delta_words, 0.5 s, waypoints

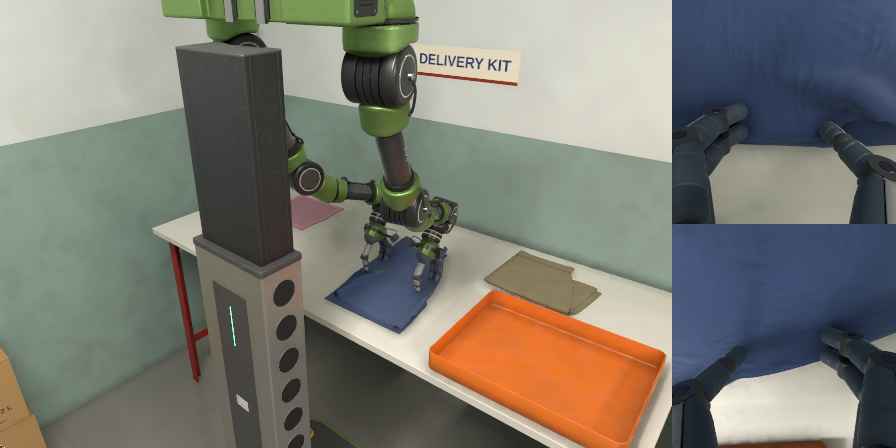R 266 875 1396, 0 100 0, 66 0 75, 71, tips 0 -45 145, 12 44 147, -12 44 147. L 114 874 1527, 0 100 0, -65 0 -76, 72, tips 0 45 146, 12 -44 147, -12 -44 147. Base. Camera 1704, -1 43 90, 100 2 0

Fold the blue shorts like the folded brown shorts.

R down 10 near 1 open 1t500500500i500500500m500500500 L down 9 open 1t500500500i500500500m500500500 B500500500
